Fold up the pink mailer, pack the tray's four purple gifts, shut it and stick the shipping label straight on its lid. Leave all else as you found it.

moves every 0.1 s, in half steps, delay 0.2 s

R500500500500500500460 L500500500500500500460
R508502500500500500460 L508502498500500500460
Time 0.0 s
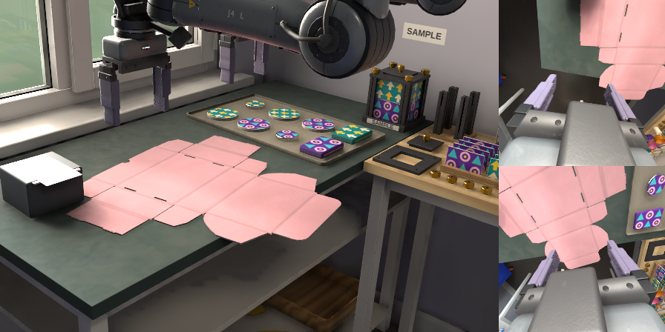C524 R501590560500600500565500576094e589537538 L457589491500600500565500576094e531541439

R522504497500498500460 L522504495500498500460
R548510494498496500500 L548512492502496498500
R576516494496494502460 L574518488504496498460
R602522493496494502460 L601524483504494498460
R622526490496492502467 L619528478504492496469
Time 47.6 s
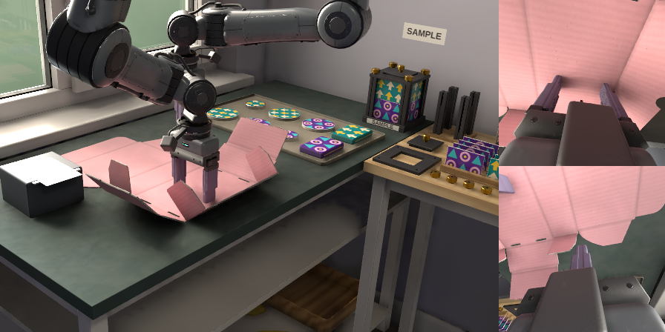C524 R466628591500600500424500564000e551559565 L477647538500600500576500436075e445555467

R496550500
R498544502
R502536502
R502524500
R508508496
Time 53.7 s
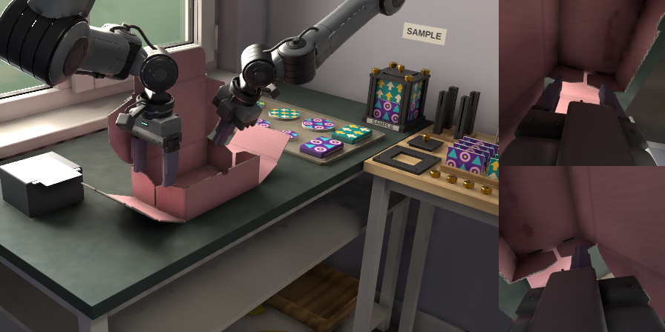C524 R488631572463589529431453556000e576547598 L459631522498600502577503436072e438549447

R500508506502500500540 L504516498500500500507
R500498506502500500540 L508518500
R504482506500500498540 L510520502
R520458501494500492540 L514520506
R536442501488502486535 L516524507
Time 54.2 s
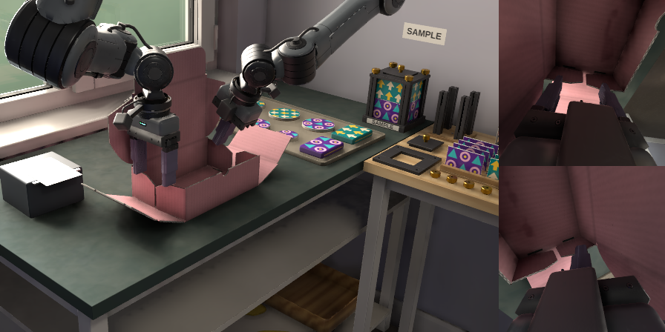C524 R488630572463588529431453555010e576547599 L459631522500600500577501436071e438550449

R538454507484510487500e552476504 L518524505
R532474511480518491500e565484478 L516526501498500496500
R528482509480522493500e572492448 L514524498
R530486513480524495500e569500418
R527496517478528497500e557508394 L512524496
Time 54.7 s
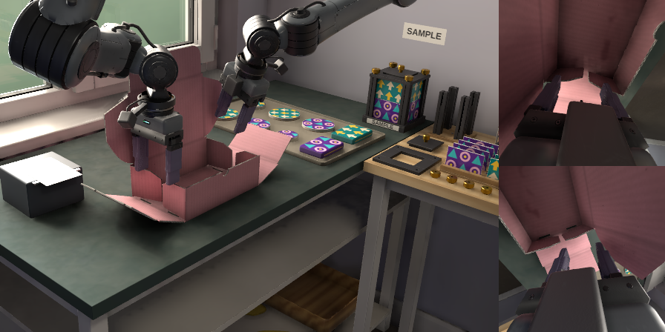C524 R496619573475595519433469568052e591542596 L460631524498600501578502437077e439550450

R525504521478530497500e536516379
R525504523478532497500e510522370
R529504525476536497500e480528363
R531504529474538497500e444534366
R529506525476536497500e416534383
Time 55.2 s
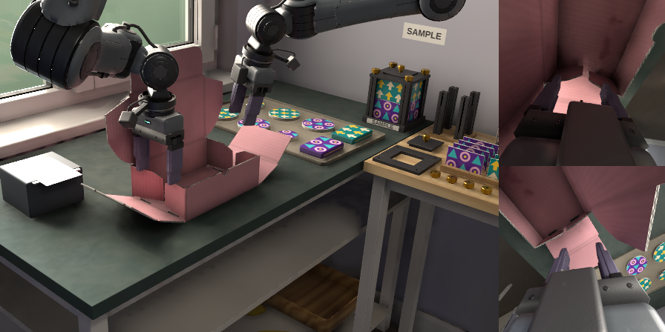C524 R502618578481598504456488589052e598547562 L461631524499600501578502437077e439550450

R525506517478530497500e409530419
R519504515482524497500e440524486
R515500518484522499500e504510576
R519502519482526497500e542496621
R529504523474536495500e550482626
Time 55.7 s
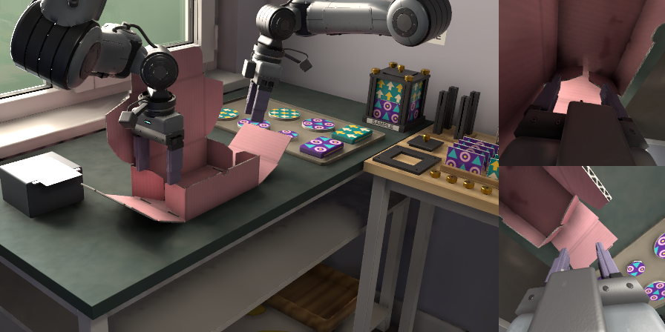C524 R508619582481597488484509598052e584553551 L461631525499600501578502437077e439551450

R533502529466546497500e544474609
R535502535462552497500e541468587
R533502535460554497500e538464575
R535506535462554495500e538460567
R535514537468552493500e536458557
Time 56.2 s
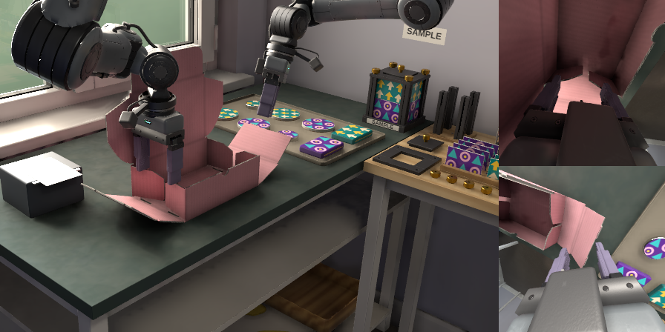C524 R516620591474591466529540587052e596545578 L461631525499600501578502437077e439551450

R535542539488538488500e526466547
R533570537509520484500e507488524
R514572514515508483500
R496560488516502487500
R487542478510500492500
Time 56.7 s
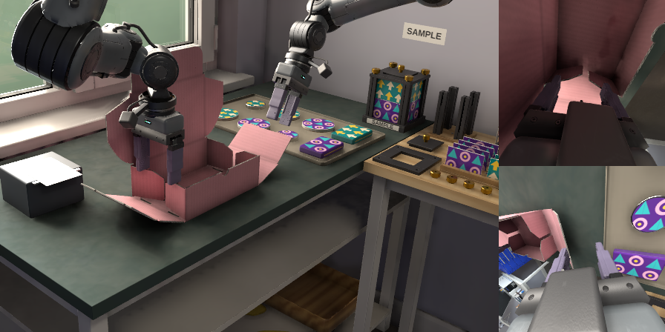C524 R524631599473590467557543570052e600540587 L461631525499600501578502437077e439551450

R487522482504500496500
R492508492
hold
R504500498
hold
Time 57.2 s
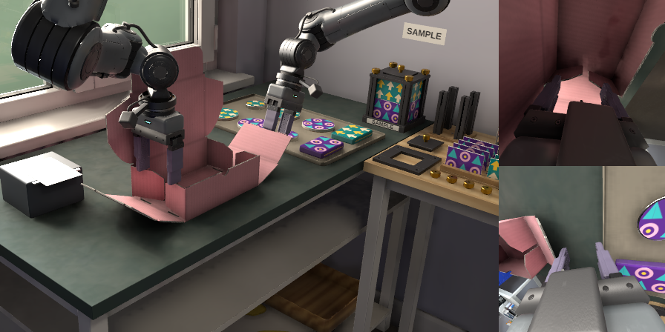C524 R521639596477593472559536572052e597543584 L461631525499600501578502437077e439551450

hold
hold
hold
R506500500
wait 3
R500492494496500504500
R498482488490500508500
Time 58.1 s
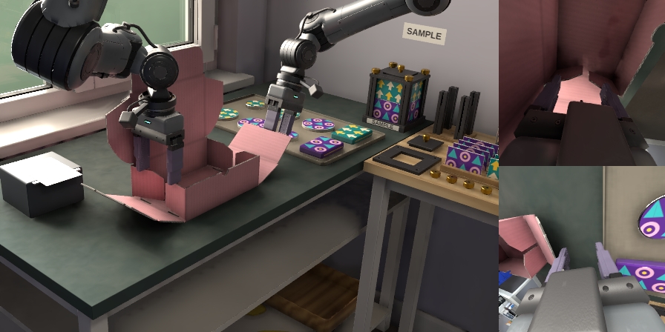C524 R521639595477593472559536572052e598543584 L461631525499600501578502437077e439551450

R489470478482500515500
R477460467477500519500
R465462455475500519500
R458468447477500519500
R456478443479500519500
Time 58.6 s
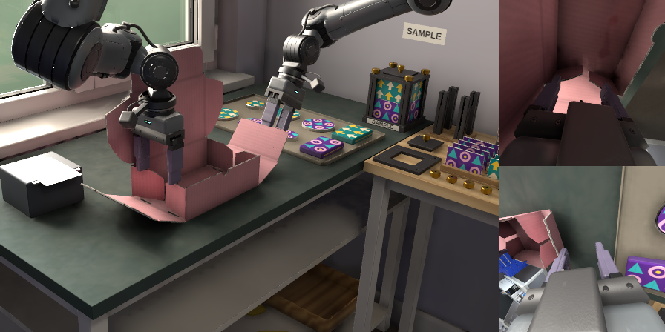C524 R515631588465583457553555564052e598543583 L461631525499600501578501437077e440551450

R456486441479500519500
R454498441479500517500
R456506443481500517500
R462508449488500510500
R469506457
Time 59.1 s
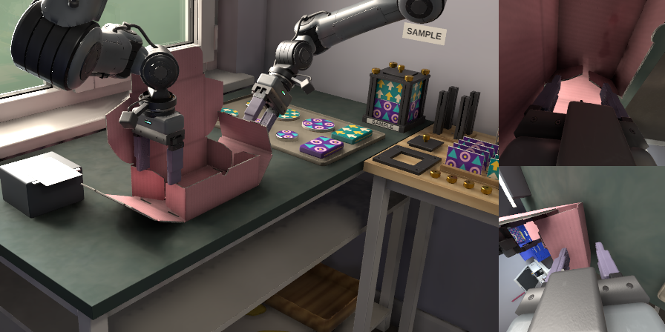C524 R504628573453568443543574552052e591548579 L461631525499600502578502437077e439551450

R473508463502500498500
R477510469506500494500
R485512478514500488500
R494516488523500481500
R498518494529500481500
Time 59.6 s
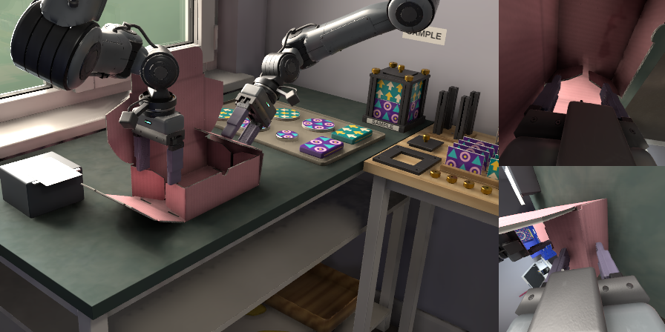C524 R495630563453568443543574552052e587551573 L461631525499600502578502437077e439551450

R498518498531500483496
R498518500534502487500e509498468
R496520502536502491492
R498522504538504493500
R498522508538504495483
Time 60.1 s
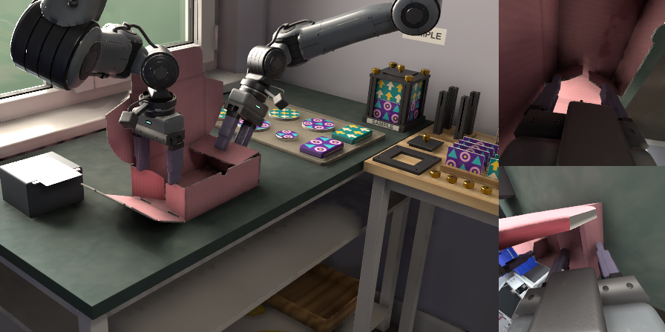C524 R493634562464587466553549570052e589551567 L461631525499600502578502437077e439550450

R496524508538506497500
R492524506536506501492
R494522510536506505500
R492522510536508511490
R495520516536508513500
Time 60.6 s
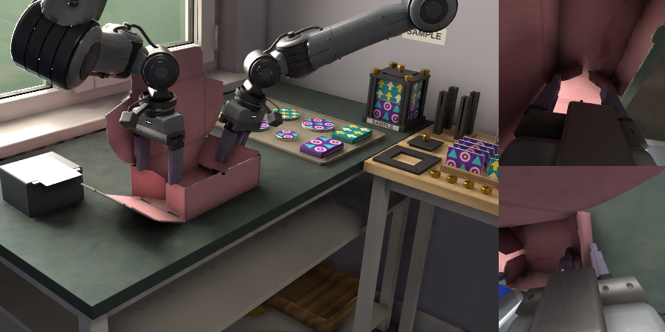C524 R493639565467594501558520579030e593549567 L461631525499600502578502437077e439550450

R491518516534508515500
R491516518530508515500
R493512518527506515490
R497506516516504509485
hold
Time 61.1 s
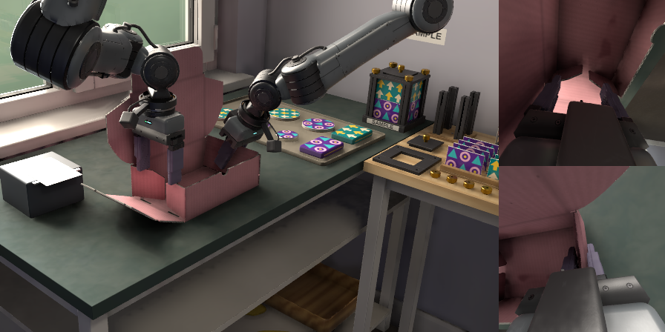C524 R492642568458585531563502578019e589551564 L461631525499600502578502437077e439550450

R494502508
R494500508504500502500
hold
hold
hold
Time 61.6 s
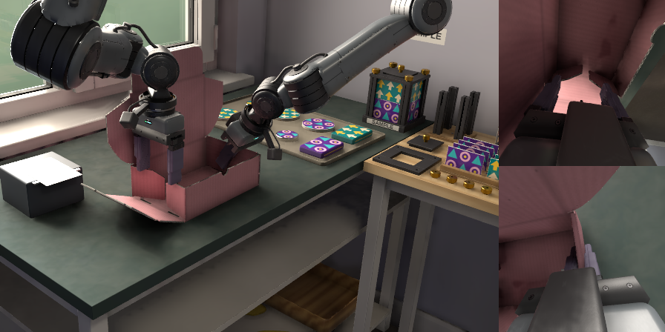C524 R492642569456583535563500577013e588552563 L461631525499600502578502437077e439550450

hold
hold
hold
hold
hold
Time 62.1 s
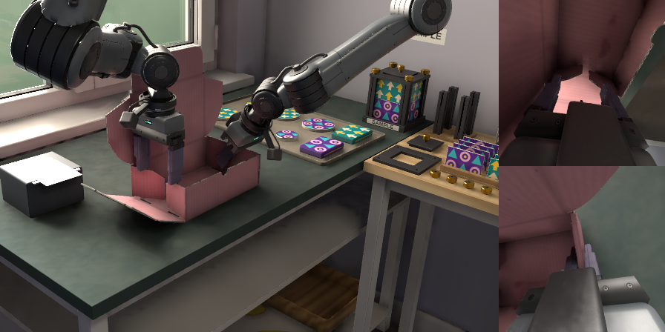C524 R492642569456583536563500578013e588552563 L461631525499600502578502437077e439550450

hold
hold
hold
hold
L502500500500500500500
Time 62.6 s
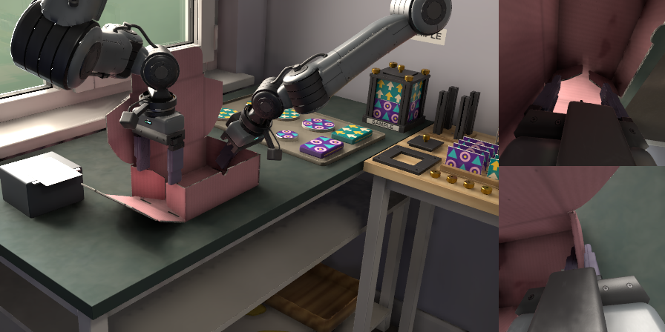C524 R492642569456583536563500578013e588552563 L461631525499600502578502437077e439550450

hold
hold
hold
hold
R500500502 L500500500
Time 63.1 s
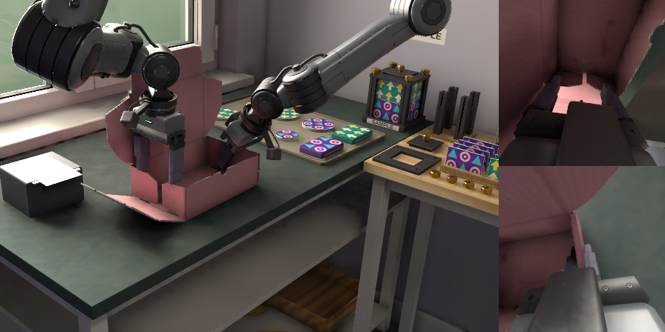C524 R491642569456582536563500578013e588552563 L461631525499600502578502438079e439551450

hold
hold
hold
L502504498
L506516494498502498500
R500502500 L508524490496502498500
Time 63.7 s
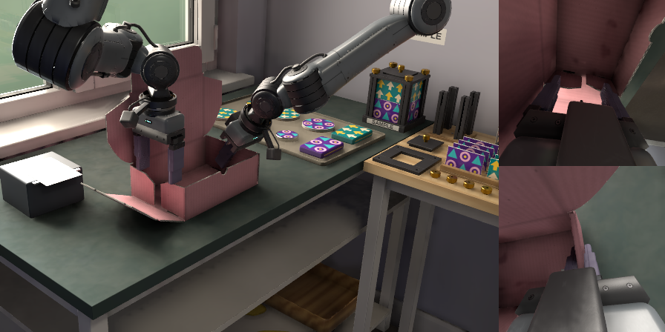C524 R491642569456582536563500578013e588552563 L461631525499600502578502438079e439550450

R500506500 L510524488
R500512500
R500516500 L510522488498502496500
R500522500
R500528500 L510522488498502496503
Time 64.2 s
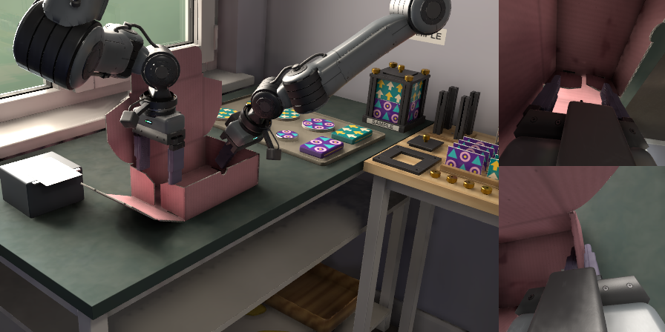C524 R491642569456582536563500578013e588551563 L461631525498600501578502437079e440551450

R502532500 L510522488498502496503
R502532500 L510522488498502496503
R502534500 L510522488498502496503
L510522488498502496503
R502532500
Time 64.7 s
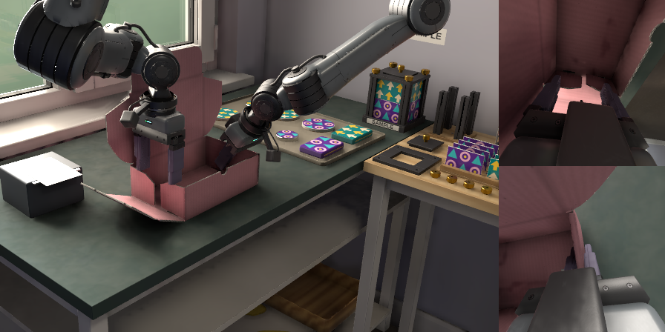C524 R491643570456582536563500577013e588552562 L461631525498600501578502437077e440551450

hold
R500530500
hold
hold
R502526500 L505512484
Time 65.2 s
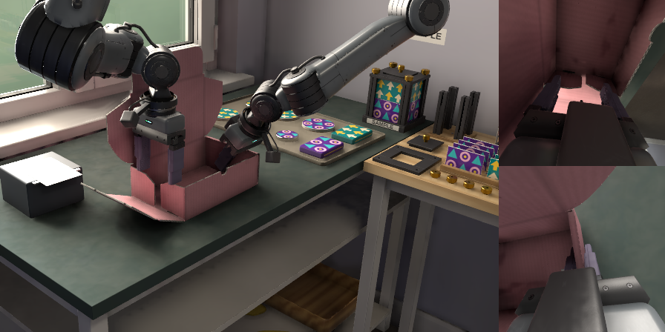C524 R491644569457583536563500577013e587552562 L461631525498600500578502437078e440551451

R502522500 L503498478500502496474
R502518500 L497472468
R500516500 L491446466500498498500e484490489
R500514500 L481434467502486496500e428462500
L475442457500474490500e398438487
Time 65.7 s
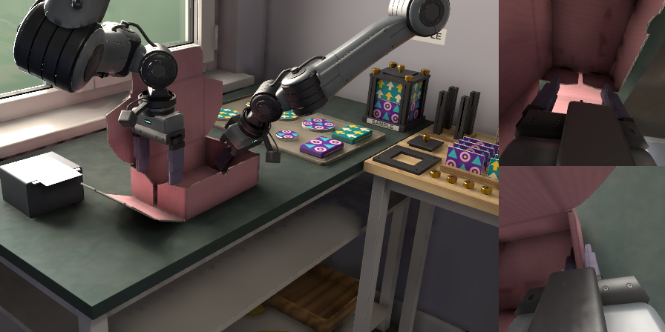C524 R491644570456583536563500577013e587552563 L461627520500600500578500437080e439550448

L468468451499460484500e413428461
L471494457501446478500e446432436
L469506459501440474500e476442423
L469506463503440474500e499454420
L467508465503440476500e507458422
